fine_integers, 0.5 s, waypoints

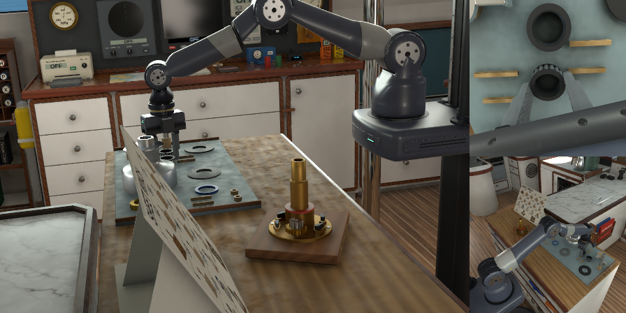R 701 -65 895, 0 0 -100, -97 -25 0, 44. Base. Camera 784 1475 1368, -17 -94 -30, -98 19 -6
70058,-6525,89491,24844,-19167,-50,4425,0,0,0

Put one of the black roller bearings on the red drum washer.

69225,-4565,92313,24992,-19107,69,3829,1,-2,0
